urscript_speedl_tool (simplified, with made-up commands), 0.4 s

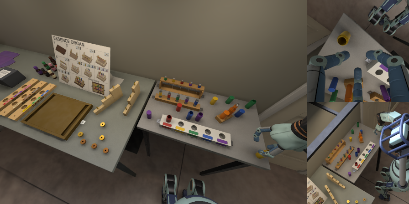R 452 488 135, -1 100 0, -99 -1 16, 40, tips 0 -28 146, 24 14 147, -24 14 146. Base. Camera 592, 0 81 59, 100 0 0

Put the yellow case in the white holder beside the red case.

speedl(in_tool([0.024, -0.097, 0.029, 0.00, 0.00, 0.00]), a=5)
rq_move(183)
set_thumb([0.000, 0.000, 0.000])
set_index([0.000, 0.000, 0.000])
set_middle([0.000, 0.000, 0.000])
set_base([0.000, 0.000, 0.000])
